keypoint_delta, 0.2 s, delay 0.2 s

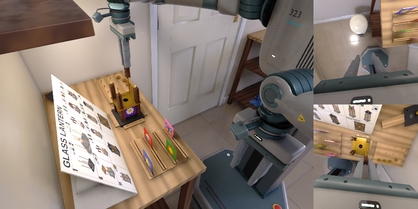R -129 380 692, 0 100 0, -52 0 86, 17. L 224 451 251, 0 100 0, -50 0 86, 46. Base. Camera 630, 0 66 75, 100 1 0

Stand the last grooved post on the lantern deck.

R499550499497501508505500496 L500500500 B500500500
